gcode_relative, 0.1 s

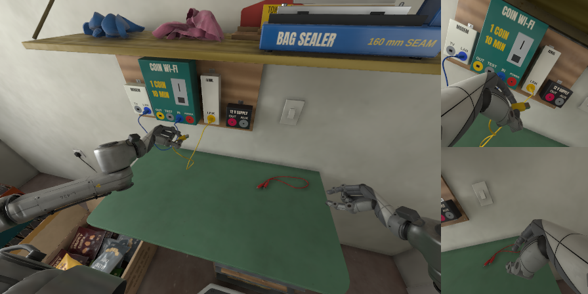R 473 -270 211, 25 70 -67, 94 -34 0, 15, tips 15 29 134, 16 73 135, 7 47 80, -11 43 71. L 563 275 281, 43 -78 -45, -90 -42 -13, 3, tips 17 -36 122, 19 -63 123, 7 -48 68, -11 -47 60. Base. Head 13 42. Camera 134 19 670, 72 17 -67, 23 -97 0

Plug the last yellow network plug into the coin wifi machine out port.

T1 G91 G1 X0.0 Y0.0 Z0.0 A0.0 B0.0 C0.0 S14.3
T2 G91 G1 X6.5 Y22.5 Z4.6 A-0.1 B2.0 C4.9 S0.0
